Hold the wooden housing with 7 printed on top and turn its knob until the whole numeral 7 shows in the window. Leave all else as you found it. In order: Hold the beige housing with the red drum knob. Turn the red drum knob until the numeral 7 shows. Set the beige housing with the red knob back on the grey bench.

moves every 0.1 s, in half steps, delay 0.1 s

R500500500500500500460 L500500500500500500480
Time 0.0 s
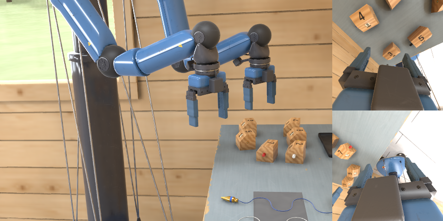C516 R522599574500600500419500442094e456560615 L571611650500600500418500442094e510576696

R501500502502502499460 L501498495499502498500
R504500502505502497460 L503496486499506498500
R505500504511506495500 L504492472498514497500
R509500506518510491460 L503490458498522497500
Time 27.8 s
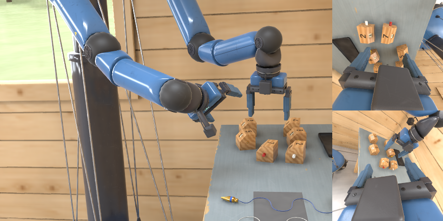C516 R533588573556534576570432478094e452548589 L568606601503599514410497543094e526561661

done
